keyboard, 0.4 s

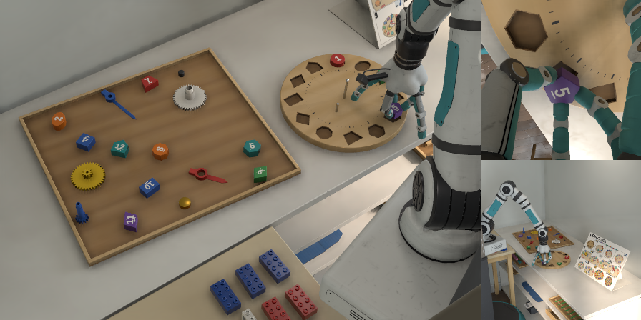R 375 1267 1138, 0 100 0, 63 0 78, 28, tips 0 -20 146, 89 -29 145, 13 19 146, -13 18 146, -89 -29 146. Base. Camera 1316, 1 79 61, 100 -2 0

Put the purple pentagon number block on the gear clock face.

> a1 f1 s1 x15
